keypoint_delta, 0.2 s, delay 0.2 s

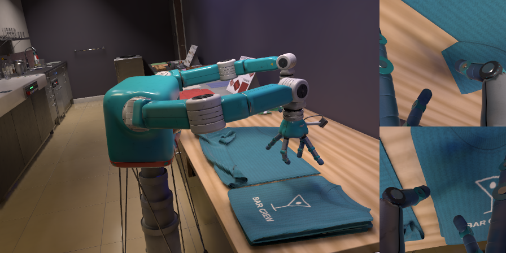R 278 428 985, 0 100 1, -76 0 -65, 46, tips 0 -30 123, 90 0 114, 0 30 123, -96 0 109. L 399 413 1495, 0 100 0, -100 0 7, 46, tips 0 29 123, 90 0 114, 0 -30 123, -95 0 110. Base. Camera 1357, -3 29 96, 99 11 0

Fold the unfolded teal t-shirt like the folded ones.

R498499501496499496503499502t500500500i504500496m500500500r500500500 L498499500496500501505500500t500501500i503500497m500500501r499500499 B513498518
